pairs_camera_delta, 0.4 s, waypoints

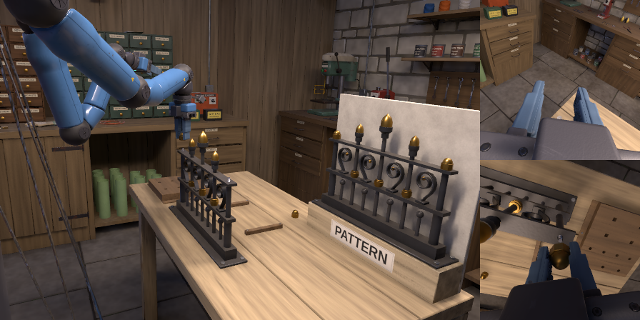R -214 -91 1388, -3 96 26, -82 -18 55, 25. L -359 -368 1550, 44 8 89, 88 15 -45, 40. Base. Camera 573, 3 -97 -25

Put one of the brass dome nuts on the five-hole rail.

R: position x=-2 y=+25 z=+7 grip=-25 | L: position x=+0 y=+0 z=+0 | base forward=+0 left=+0 turn_left=+0.0
